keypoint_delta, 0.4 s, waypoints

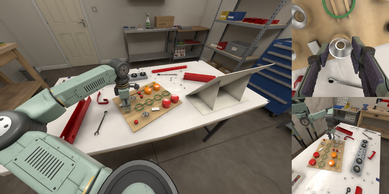R -118 446 400, 0 100 0, 27 0 -96, 41. Base. Head -10 43. Camera 511, 0 69 73, 100 0 0

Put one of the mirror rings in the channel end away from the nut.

R500436500503500490498499508
